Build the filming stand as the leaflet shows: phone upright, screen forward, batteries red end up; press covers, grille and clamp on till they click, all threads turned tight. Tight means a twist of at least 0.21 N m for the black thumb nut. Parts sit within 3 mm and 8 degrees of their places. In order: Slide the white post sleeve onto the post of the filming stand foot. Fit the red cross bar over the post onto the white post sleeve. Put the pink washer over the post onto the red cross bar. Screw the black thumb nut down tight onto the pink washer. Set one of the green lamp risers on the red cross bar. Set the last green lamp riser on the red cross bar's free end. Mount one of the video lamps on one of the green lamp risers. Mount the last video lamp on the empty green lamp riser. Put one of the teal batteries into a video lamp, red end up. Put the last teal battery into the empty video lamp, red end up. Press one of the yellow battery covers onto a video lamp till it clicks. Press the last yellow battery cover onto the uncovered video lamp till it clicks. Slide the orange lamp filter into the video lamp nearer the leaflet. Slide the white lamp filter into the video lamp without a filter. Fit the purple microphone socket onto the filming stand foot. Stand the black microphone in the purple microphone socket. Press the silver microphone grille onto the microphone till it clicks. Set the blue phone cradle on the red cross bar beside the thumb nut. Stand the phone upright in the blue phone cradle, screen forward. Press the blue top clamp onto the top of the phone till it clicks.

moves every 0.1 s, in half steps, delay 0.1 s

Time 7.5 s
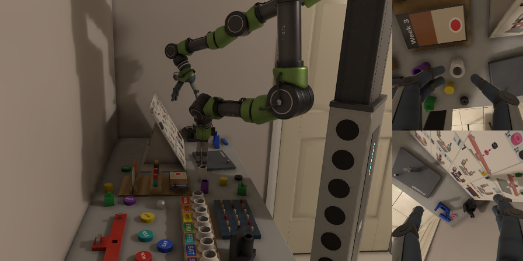C516 R489579661500600500418500558126t500425646i512574647m488574647e545491633 L508619567500600500514500599047t500533645i512468647m488468647e566543491

L500536498
L502530498
L502522498500500500500
L502514498
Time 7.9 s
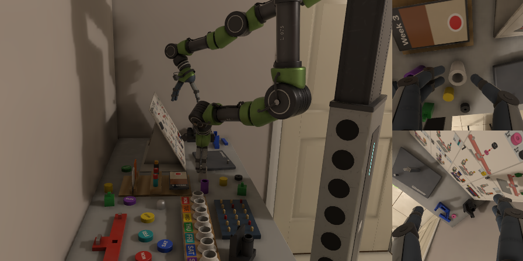C516 R488579661500600500418500558126t500425646i512574647m488574647e545491633 L507626567500600500514500599047t500533645i512468647m488468647e565543493

hold
hold
L502498500
hold
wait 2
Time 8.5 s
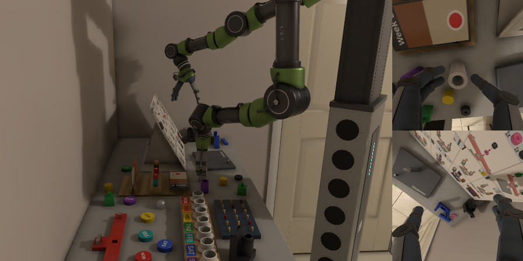C516 R488579661500600500418500558126t500425646i512574647m488574647e545491633 L508628567500600500514500599047t500533645i512468647m488468647e564544493

Lt500496500i500505500m500505500
hold
Lt500496500i500505500m500505500
Lt500496500i500505500m500505500
Lt500496500i500505500m500505500
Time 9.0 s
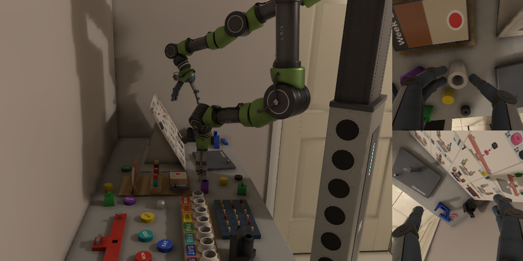C516 R488579661500600500418500558126t500425646i512574647m488574647e545491633 L508628567500600500514500599039t500529645i512473647m488473647e564543493

Lt500496500i500505500m500505500
Lt500496500i500505500m500505500
Lt500496500i500505500m500505500
Lt500501500i500505500m500505500
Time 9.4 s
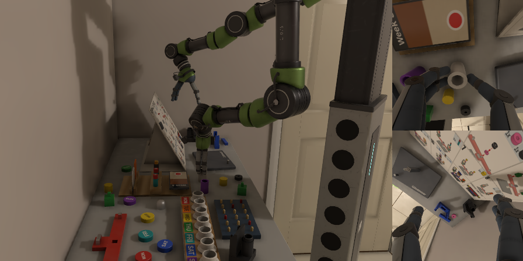C516 R488579661500600500418500558126t500425646i512574647m488574647e545491633 L508628567500600500514500599029t500525645i512479647m488479647e564543493

Lt500497499i500502499m500503499
Lt500490497i500506498m500506498
Lt500483494i500509496m500510496
R498500500501498504500 Lt500484495i500511496m500511496
R485504506502492512500 Lt500485495i500512496m500513495
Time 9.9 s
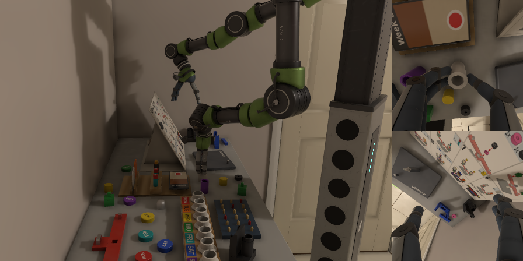C516 R488579661500600500418500558126t500425646i512574647m488574647e545491633 L508628567500600500514500599026t500523645i512481646m488480647e564543493

R468506509504480525500 L502492500
R454506511504466535500 L502478500
R448506506505448543500 L501460504
R447498502504432549500 L502442512500502500500
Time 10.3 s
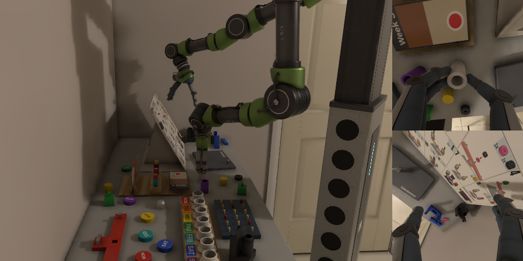C516 R483580663488599501414489549126t500425646i512574647m488574647e547495632 L508626567500600500514500599025t500523644i512481646m488480646e565543493

R461490494506416550500 L505428529498506500500
R478478484511404546500 L506420552498510500500
R504470474516394541500 L508416576498514500500
R530464466519390533500 L508418599500520500500
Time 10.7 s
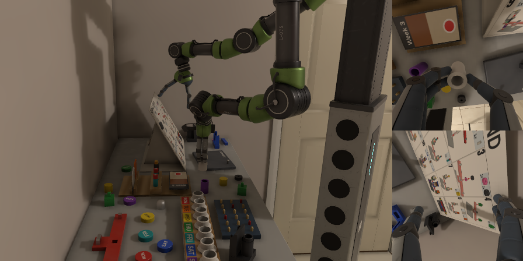C516 R474579662461592492408462505126t500425646i512574647m488574647e555510627 L508615572500600500517500599025t500523644i512481646m488480646e564544493

R557458463524388524500 L512424613498522500500
R583454461528390515500 L512432624498524500500
R609450463534392505500 L514442624498524500500
R629448468537396498500 L513454620500524500500
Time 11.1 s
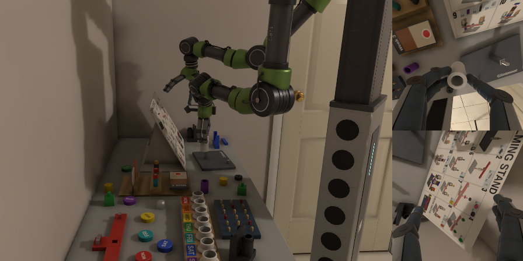C516 R482572656458587475434452443126t500425646i512574647m488574647e569525619 L510602591500600498529502596025t500523644i512481646m488480646e554544504

R640444472540402492500 L513468609500522500500
R646442477541410486500 L511482597500520500500
R643442483539422482500 L508498574500516500500
R638442488538432480500 L506512552500512500500
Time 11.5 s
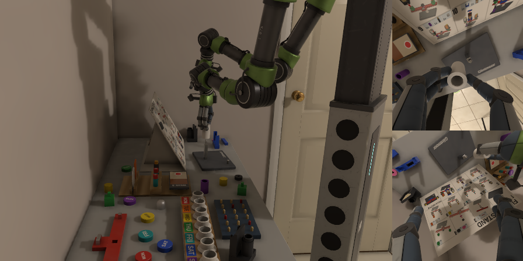C516 R505563651476594476480471406126t500425646i512574647m488574647e586537609 L512596611499600497542503591025t500523644i512481646m488480646e546542520

R623446494534444479500 L503516529
R606452495530454480500
R586460496523466483500 L502504502
R565468496518474487500
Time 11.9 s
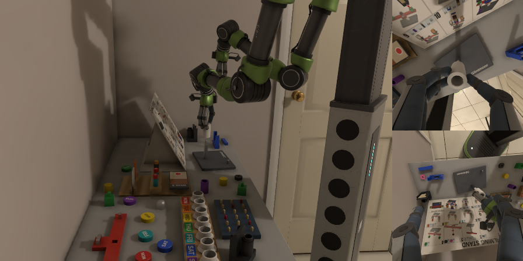C516 R528554650493599492513493401126t500425646i512574647m488574647e599542602 L512598618499600497547503588025t500523644i512481646m488480646e543540527

R543478497511484492500
R522488500
hold
R502498498
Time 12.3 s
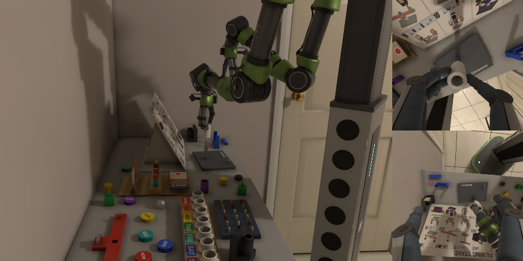C516 R537550650499600500525500403126t500425646i512574647m488574647e604543600 L512598618499600497547503588025t500523644i512481646m488480646e543540527

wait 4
R503498496 L501498496
hold
hold
R501498496
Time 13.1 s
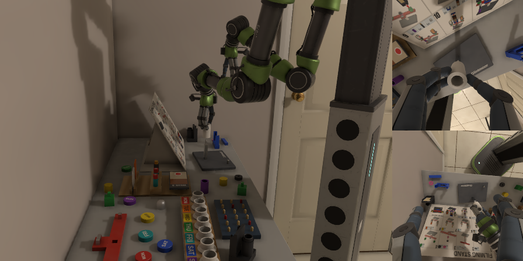C516 R538549650500600500525500403126t500425646i512574647m488574647e605543600 L512598618499600497547503588025t500523644i512481646m488480646e543540526

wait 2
L501508496
L501516496
L501526496500500498500
L500532498
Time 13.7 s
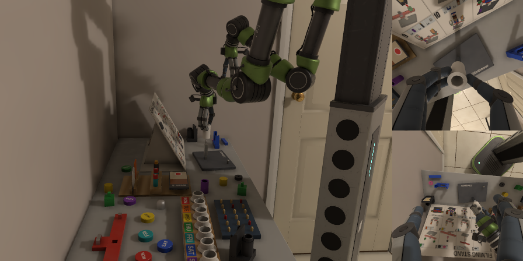C516 R537549650500600500525500403126t500425646i512574647m488574647e604543600 L512599618499600497547503588025t500523644i512481646m488480646e543540526

L500534500
L500538498
L502538498
L502538498
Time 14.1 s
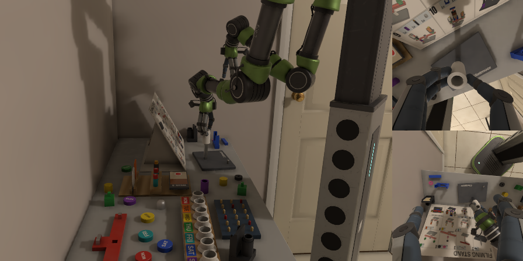C516 R537549650500600500525500403126t500425646i512574647m488574647e604543600 L512606618500600497547502588025t500523644i512481646m488480646e543540527

L502538500
L500538498
L500538498
L500538498
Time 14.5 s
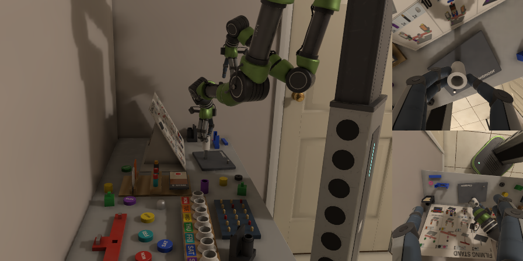C516 R537549650500600500525500403126t500425646i512574647m488574647e604543600 L512613618500600497547502588025t500523644i512481646m488480646e542540528

L502538498
L502534498
L502530498
L500524498
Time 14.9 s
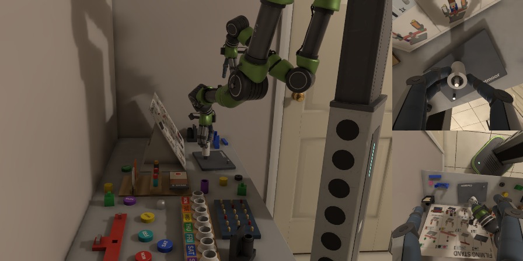C516 R537549650500600500525500403126t500425646i512574647m488574647e605543600 L512620618500600497547502588025t500523644i512481646m488480646e541539530

L500520498
L500514498
L502508498
L502504498
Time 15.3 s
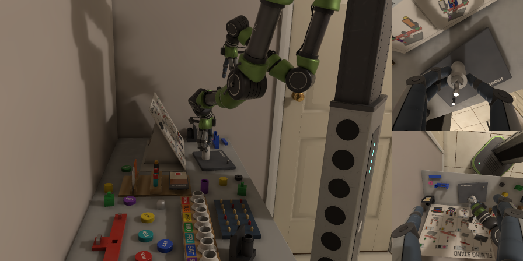C516 R537549650500600500525500403126t500425646i512574647m488574647e605543600 L512624618500600498547502588025t500523644i512481646m488480646e541539531

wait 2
Lt500490497i500510497m500510497
Lt500497499i500503499m500504499
L502500498t500501500i500499500m500499500
Lt500502500i500498500m500498500
Lt500503500i500497500m500497500
Lt500504500i500496500m500496500
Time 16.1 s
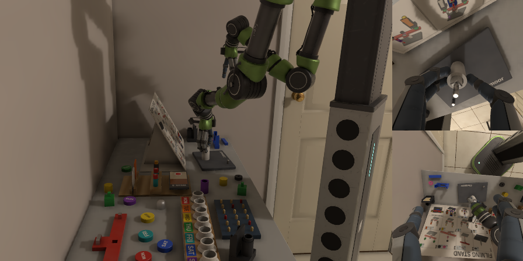C516 R537549650500600500525500403126t500425646i512574647m488574647e604543600 L512624618500600498547502588029t500525644i512478646m488478647e541539531

Lt500512501i500485500m500487500
L500498498t500520501i500478500m500479500
Lt500525501i500474500m500475500
Lt500517500i500482500
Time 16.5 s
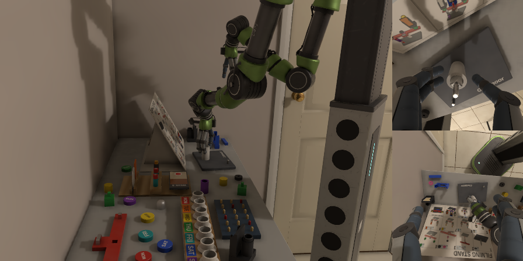C516 R537549650500600500525500403126t500425646i512574647m488574647e604543600 L512624618500600497547502588061t500540646i512462647m488463647e541539531

hold
hold
L500496498
L502484498m500499500
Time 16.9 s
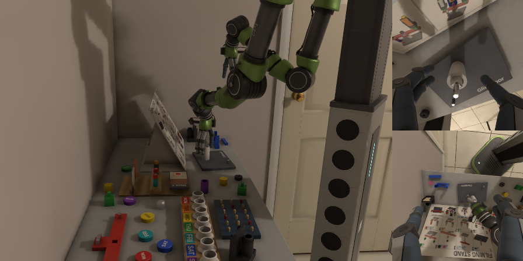C516 R537549650500600500525500403126t500425646i512574647m488574647e605543600 L512624618500600498547502588087t500553645i512449647m488449647e541539531

L501466496
L499444492500498500500
L496424485500496500500
L486410463500486500500
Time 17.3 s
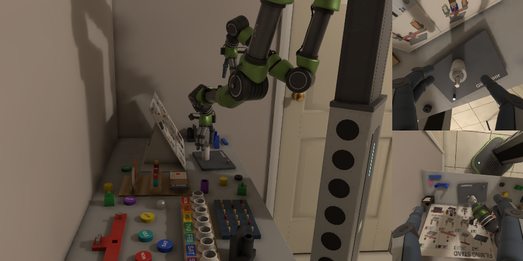C516 R537549650500600500525500403126t500425646i512574647m488574647e605543600 L512618618500600498546502589087t500553645i512448647m488448647e541539529

L474406437500476500500
L460414408500466500500
L452428385500458500500
L444446369498450500500
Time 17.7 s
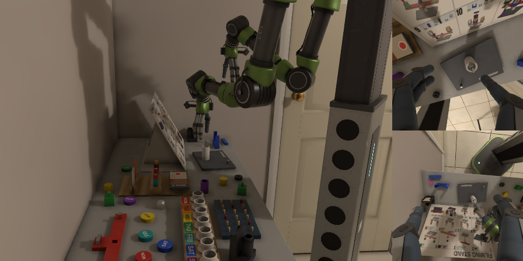C516 R537549650500600500525500403126t500425646i512574647m488574647e605543600 L507602606500600498533502595087t500553645i512448647m488448647e545542519

L441460363498448500500
L440474359498446500500
L440482359500446502500
L440490357500444502500
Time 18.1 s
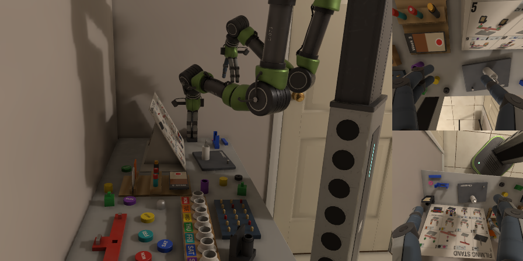C516 R537549650500600500525500403126t500425646i512574647m488574647e604543600 L496595583501600498502502600087t500553645i512448647m488448647e553544504

L440496357498444502500
L440502357498444500500
L438506356498446500500
L438512356498446502500
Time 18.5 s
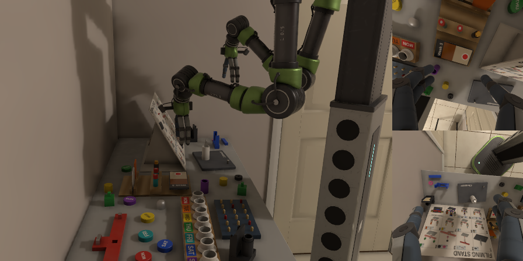C516 R537549650500600500525500403126t500425646i512574647m488574647e604543600 L485594558502600499468501595087t500553645i512448647m488448647e563544497

L438514356498446502500
L438518356498444502500
L438520358498444502500
L440524359498446502500
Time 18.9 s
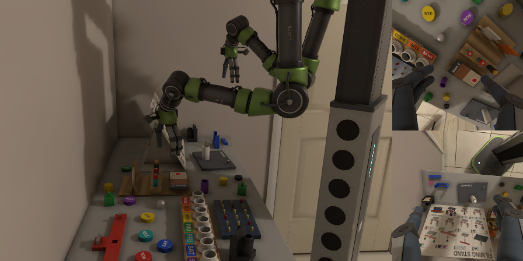C516 R537549650500600500525500403126t500425646i512574647m488574647e604543600 L474597533502600500439502579087t500553645i512448647m488448647e568543498

L440526359498446502500
L440528359498446500500
L438532358498446500500
L438534358498446502500
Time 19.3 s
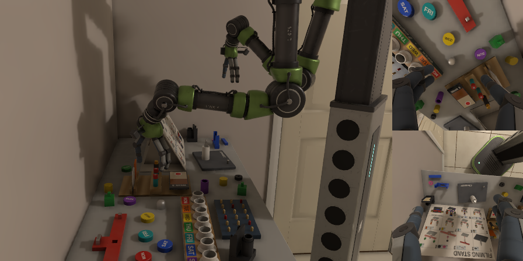C516 R537549650500600500525500403126t500425646i512574647m488574647e604543600 L464601509502600500417502556087t500553645i512448647m488448647e564544502

L440538359498446502500
L442542361498446502500
L443546363498448500500
L446550370498450500500
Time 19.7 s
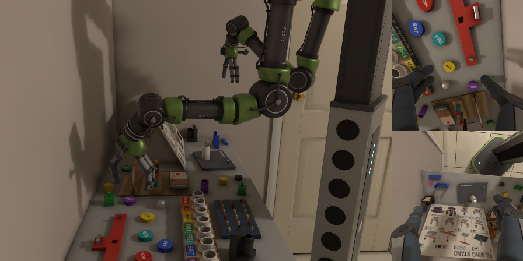C516 R537549650500600500525500403126t500425646i512574647m488574647e604543600 L453608485502600501403502526087t500553645i512448647m488448647e554544501

L449552378498454502500
L456554398496462501500
L465554417498468502500
L477550444498478502500
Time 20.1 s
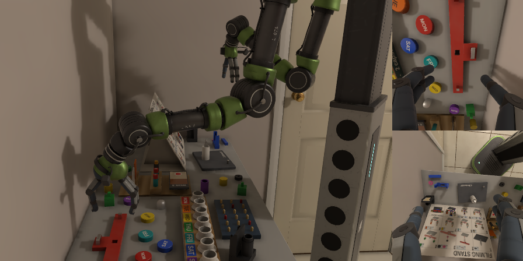C516 R537549650500600500525500403126t500425646i512574647m488574647e604543600 L444617465502600501400502500087t500553645i512448647m488448647e540543496

L488542464498486502500
L495526483
hold
hold
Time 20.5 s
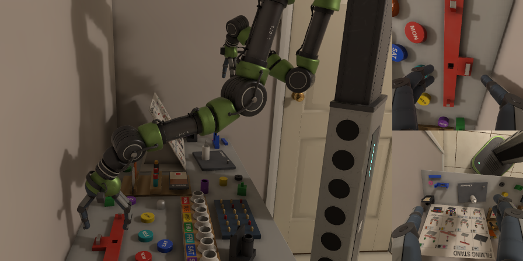C516 R537549650500600500525500403126t500425646i512574647m488574647e604543600 L441624459502600501400502492087t500553645i512448647m488448647e533541492

L504498501500500500500
hold
L504500501
L502508500
L502520500
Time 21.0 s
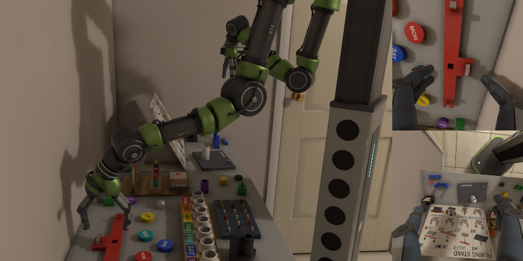C516 R537549650500600500525500403126t500425646i512574647m488574647e604543600 L441625459502600501400502492087t500553645i512448647m488448647e533541492

L502532500
L504542501498498500500
L504544499
L504542499
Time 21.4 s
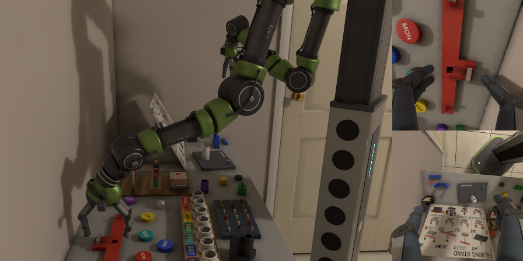C516 R537549650500600500525500403126t500425646i512574647m488574647e604543600 L441631459502600500400502491087t500553645i512448647m488448647e531541492

L504536501
L504526501
L502514500
hold
